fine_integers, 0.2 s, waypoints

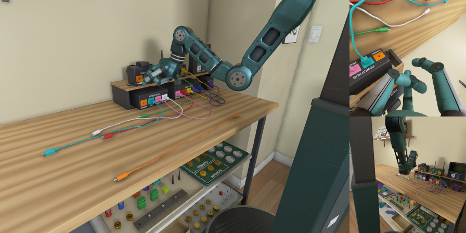R 460 361 154, 38 73 -57, 15 56 81, 29, tips 0 29 107, 17 10 153, -17 10 153. Base. Camera -311 623 370, 81 -41 -42, -45 -89 1
46005,36069,15430,4576,25242,12807,2944,0,2928,10687,1695,978,15265,-1750,1010,15281,0,0,0

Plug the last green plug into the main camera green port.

46069,36517,11882,1601,27440,12387,2913,0,2918,10694,1678,984,15268,-1741,1005,15285,6,0,1
